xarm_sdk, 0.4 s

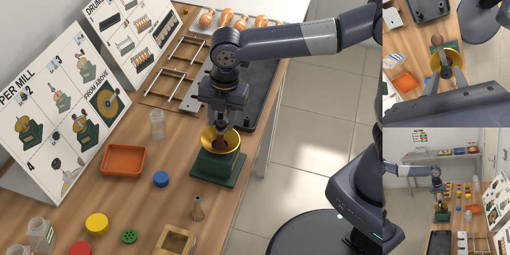R 380 -309 167, 0 0 -100, -52 85 0, 38. Camera 975 278 976, -46 -54 -70, -76 64 0
arm.set_servo_cartesian([380.2, -308.8, 167.2, -179.8, 0.1, -148.7])
arm.set_gripper_position(293)

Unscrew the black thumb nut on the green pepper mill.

arm.set_servo_cartesian([379.8, -308.5, 167.8, -179.8, 0.0, -157.5])
arm.set_gripper_position(0)
